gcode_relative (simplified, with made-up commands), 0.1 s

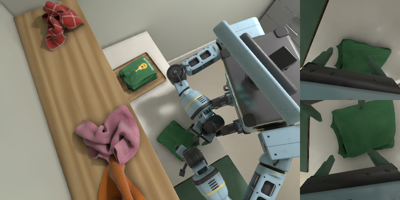R 297 146 68, 20 14 -97, 67 -74 3, 101. L 387 228 69, -2 -9 -100, 67 -74 5, 101. Base. Camera 580 236 1044, -6 -34 -94, -99 15 0

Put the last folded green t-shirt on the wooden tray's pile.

T1 G91 G1 X-0.1 Y0.4 Z-0.9 A-0.2 B-0.3 C0.2 S100.9
T2 G91 G1 X-0.8 Y-0.1 Z-1.6 A-0.4 B-0.1 C0.0 S100.9
